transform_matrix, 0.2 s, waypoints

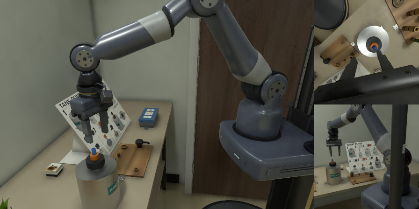R 616 70 237, 0 0 -100, 60 80 0, 53. Base. Camera 507 616 532, -12 -92 -37, -99 14 -2
matrix: -0.799 0.601 0.000 0.616 0.601 0.799 -0.005 0.070 -0.003 -0.004 -1.000 0.237; gripper: 0.053
base: 0.000 0.000 0.000

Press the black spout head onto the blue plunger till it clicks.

matrix: -0.798 0.602 -0.003 0.592 0.602 0.798 -0.005 0.021 -0.001 -0.006 -1.000 0.236
